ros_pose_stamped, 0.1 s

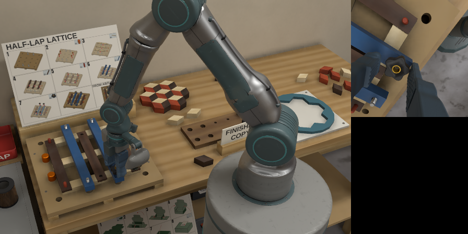R 317 328 97, 0 0 -100, -96 -29 -1, 47. Base. Camera -655 604 1077, 72 -34 -60, -41 -91 2
pose: {position: {x: 0.3174, y: 0.3285, z: 0.0973}, orientation: {x: -0.803, y: 0.595, z: -0.001, w: 0.003}}
gripper: {position: 0.0474}
base: {forward: 0.0000, left: 0.0000, turn_left: 0.000}

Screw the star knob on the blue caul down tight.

pose: {position: {x: 0.3226, y: 0.3192, z: 0.0970}, orientation: {x: -0.922, y: 0.387, z: 0.000, w: 0.002}}
base: {forward: 0.0000, left: 0.0002, turn_left: 0.000}
